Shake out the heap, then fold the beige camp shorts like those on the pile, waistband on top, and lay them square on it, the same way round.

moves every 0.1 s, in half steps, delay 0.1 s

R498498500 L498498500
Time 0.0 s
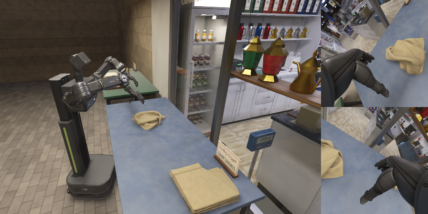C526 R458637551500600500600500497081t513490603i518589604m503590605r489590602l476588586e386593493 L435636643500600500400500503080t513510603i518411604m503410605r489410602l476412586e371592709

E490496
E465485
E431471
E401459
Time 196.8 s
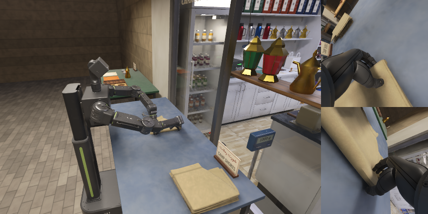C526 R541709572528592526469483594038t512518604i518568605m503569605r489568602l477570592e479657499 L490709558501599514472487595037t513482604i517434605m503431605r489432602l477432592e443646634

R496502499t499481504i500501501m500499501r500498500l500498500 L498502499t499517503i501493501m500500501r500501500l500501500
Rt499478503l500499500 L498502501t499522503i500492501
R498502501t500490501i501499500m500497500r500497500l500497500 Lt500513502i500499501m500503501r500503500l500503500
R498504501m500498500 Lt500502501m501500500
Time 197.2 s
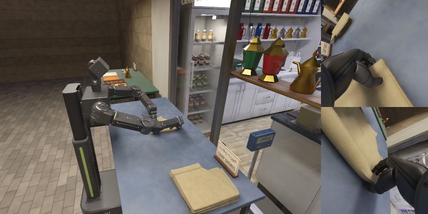C526 R541709573528592527469482593036t512516604i517564606m503565605r489566602l477567592e479657499 L490709558501599515472486595037t512485604i518436605m503435605r489434602l477433592e443645634

R498504501t501500500i500497500m500498500r500497500 L498502506t501485498i500506499m500502499r500506500l500505500
R498506501t501505500r500494500l500495500 L498504506500500500500t503468492i499514497m500506498
R497506503t502517497i500492499m500497499l500495500 L497502505t505458482i499522494m500510497
R497504505t503531491i500484496m500493498l500495500 L497502503t505462480i499521493m500512497r500504500l500504500
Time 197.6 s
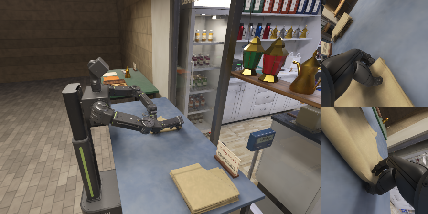C526 R541709573528592526469483593036t512514604i517563605m503563605r489562602l477564592e479657499 L489709559501599515472486595025t513477603i518441604m503438604r489439602l477438592e443646634

R495504505t505540480i500476492m500487496r500497500l500496500 L497502505t503477487m500510498r500506500l500506500
R495504503t504532482i500476492m500488497r500496500l500496500 L497502505t503482491i500517495r500506500l500506500
R497504503498502499500t504522487m500489497r500495500l500495500 L496502507498500499500r500505500l500505500
R497506505i498478492r500495500l500496500 L496502507t502483491m501507498r500504500l500504500
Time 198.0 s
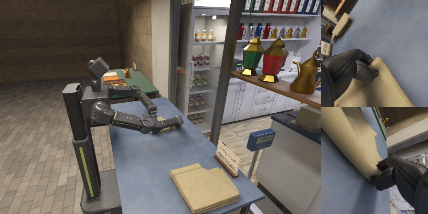C526 R541709574528592527469482593004t514540598i519556604m503556604r489556602l477558592e479657500 L489709560501599514472487595003t514461599i516445604m503445604r489444603l477443592e442646635

R495506505t503521487i497477491m501488496r500495500l500496500 L496502509t502482490i500519494m501509498r500505499l500504500
R494506507t503522486m501488496l500497500 L496502509
R496506507t504523485i499476490m501488496r500496499l500497500 L497502510t503478487i500521492m500510497
R496508509t504524485m500488496r500496499l500497500 L497502510t504474483i499523490m500511495r501504500l500502500
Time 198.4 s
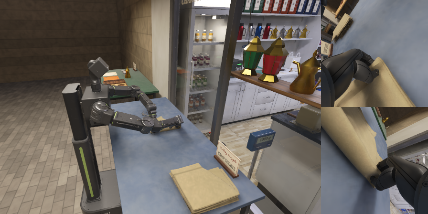C526 R540708575528592526469483594003t514539599i518554605m504555604r489553603l477553592e479657500 L489709560502599514472487595003t514462600i517445605m504446604r489447603l477447592e442646636

R496508509498500499500i499476490m500487496 L496502509t504473482i499524489
R496506509t504525484r501496499 L495504511i495523490m500512495r500504499l500502500
R496506509i500475489m501487495l500499500 L495504511t503472481r500505499
R495508511t504526483i498475489r501496499l500499500 L495504513i497524489l500502500
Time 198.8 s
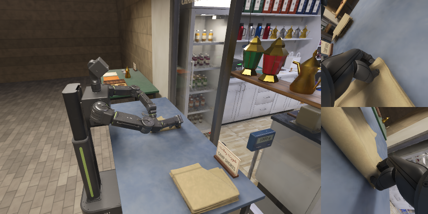C526 R540708576528592526469483594002t514539599i518554605m503553605r489551603l477550592e479657501 L489709561502599513472488595002t515462600i520446605m503447605r489448603l476448592e441646637

R495508511l500499500 L495502511t503472481m501512495
Rl500499500 L496504509
Rt504527483i499474489m501487495r500496499
R497508503
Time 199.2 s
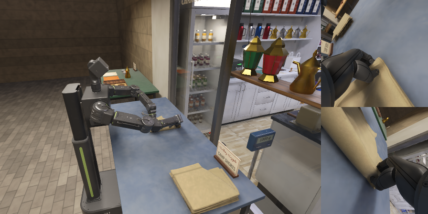C526 R540708577528592526469483594002t514539599i517554605m503553605r489550603l477549592e479657502 L488709563502599514472488595002t515461600i519446605m503447605r489449603l476450592e440646638

Rt504527482i499474488l500499500 Lt504472481
Rt504528482i498473488m500486494r500495499l500498500
hold
Ll501502499
Rt504529481i499473487m501486494
hold
Rr501496499
Rl500499500
Rt504529480i498472487m502486493
hold
Rr502491496
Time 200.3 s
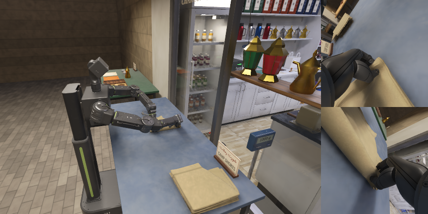C526 R540708578528592526469483594001t515539600i518553606m503552606r489547604l477545592e479657503 L488709563502599514472488595002t515461600i519446605m503447605r489449603l476450592e440646638

hold
hold
hold
hold
hold
hold
hold
hold
Rt503530480m501486494
hold
Rl500499500
Rt503530479i498471486
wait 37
R498504501 L497496503
R498496501 L497490503
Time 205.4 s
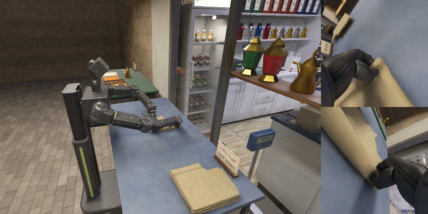C526 R540708578528592526469483593000t516539601i517553606m503550605r490543602l476544592e479657503 L488709563502599514472488595002t515461600i519446605m503447605r489449603l476450592e440646638

R497488503t503531479 L497484503
R497480503 L497478505i498525489m501512495
R495470505498500499500e508482494 L497470505
R495464505m501486493e510478494 L494464507499500498500
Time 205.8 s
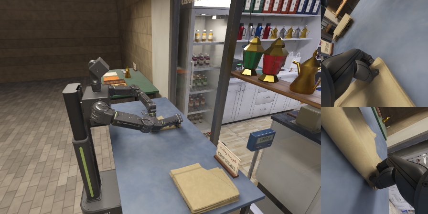C526 R540707578528593526469483594000t516539601i518553606m503550605r490543602l476544592e479656502 L488707564501599513472487595002t515461600i519446605m503447605r489449603l477451592e440645639

R494456507496502499500 L494458507499500496500t504471480r500503499
R494454509 L494454509l500501500
R493448511t503531478l500499500 L494450509499500496500m501512495
R493444513498502499500 L493446513i501526489r501503499
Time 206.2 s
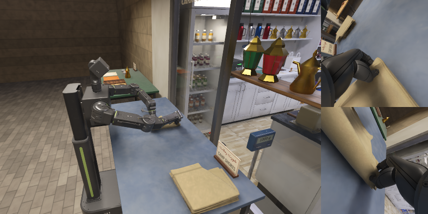C526 R539702579528593524469485594000t516539601i517554607m501549605r490542601l476544592e481653500 L488702565503599513472488595001t514461600i516446605m503448605r489450603l477451591e439642641

R495438513 L493442513499500496500
R493438513497500497500 L493440513
R494452509 L495454511t505470479i500526488m501512494r500504499l500501500
R495472505
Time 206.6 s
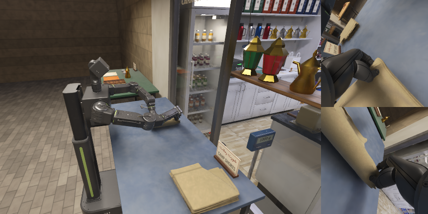C526 R539694581529593523470486594000t516539601i517554607m501549605r490542601l476544592e482648499 L487694567505599512472489595001t514462601i516447606m503449605r489451603l476451592e437638644

L498488501
Ll501501500
hold
hold
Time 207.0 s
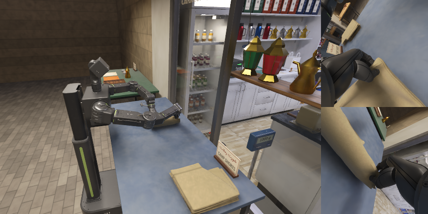C526 R538689582529593522469487594000t516539601i517554607m501549605r490542601l476544592e482647499 L487689568505599512472490595001t515462601i518447606m504449605r489451603l477452592e436637644

R493474511500502500500 L494474509e494482509
R488450522499502498500 L489450518499500498500e485474517
R486430531 L487430526e479462524
R483424533497502497500e505456522 L485424527
R484424531497502497500e503454521 L485422525499500498500
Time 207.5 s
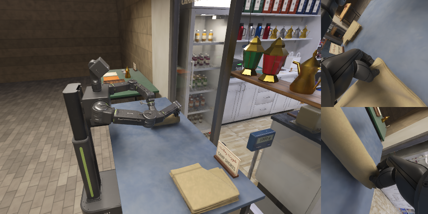C526 R538685584530593521470488595000t516539601i517554607m501549605r490542601l476544592e483644500 L486685570506599512472490595001t515462601i518447606m504449605r489451603l477452592e434633647

R484422529e501450521 L486422523
R485424527499502496500 L488424522499498498500
R485424525499502496500 L487424519
R486426521497502495500 L490424516497498497500
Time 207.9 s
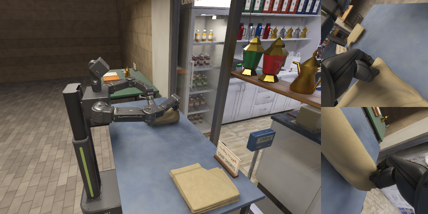C526 R535672590531593520471490595000t516539601i517554607m501549605r490542601l476544592e484636503 L484672574507599511471491595001t515462601i518447606m504449605r489451603l477452592e431627650

R489426520 L488426513
R490426516497500495500 L491426510
R490426514 L492428508499498498500
R491428512499498496500 L492426506499496498500
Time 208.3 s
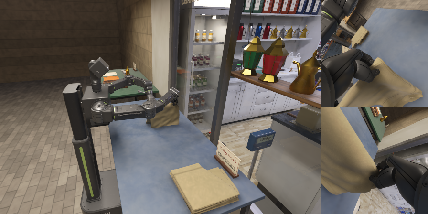C526 R534661593534592518471492595000t516539601i517554607m501549605r490542601l476544592e483630505 L483661577508599510471493595001t515462601i518447606m504449605r489451603l477452592e428623652

R489428512499498496500 L490428506499496498500
R489430510497498495500 L491428504499496496500t504469479
R489430510 L491430504499496496500
R490432508497498497500 L491430502499496496500m500513494l500501500
